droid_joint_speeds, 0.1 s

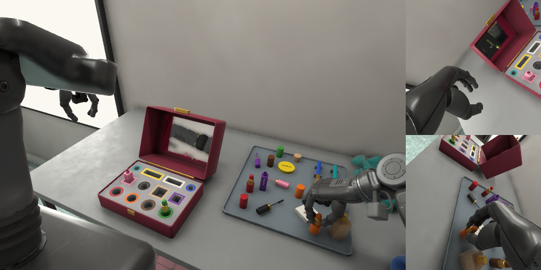R joints 59 75 -32 95 110 -84 -53, 470 -386 60, 0 1 -100, 36 93 1, 10, tips 14 34 124, 24 58 126, 6 59 125, -10 40 64, -21 39 58. L joints 108 70 -59 110 94 -87 16, 482 296 224, 0 0 -100, -90 44 0, 32, tips 15 -23 125, 24 -71 125, 6 -70 125, -10 -40 66, -22 -39 60. Torso joints 144. Base. Camera -7 -254 559, 80 29 -53, 34 -94 0

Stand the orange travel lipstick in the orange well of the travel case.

[0.14, -0.02, 0.06, 0.47, -0.08, 0.08, 0.68, 1.00, 0.012, 0.008, -0.006, -0.004, -0.018, -0.009, 0.000, -0.006, -0.010, 0.000, 0.005, -0.017, 0.000, 0.000, 0.000, 0.00, 0.00, 0.00, 0.00, 0.00, 0.00, 0.00, 0.67, 0.000, 0.000, 0.000, 0.000, 0.000, 0.000, 0.000, 0.000, 0.000, 0.000, 0.000, 0.000, 0.000, 0.000, 0.000, 0.000, 0.000, 0.000, 0.00]
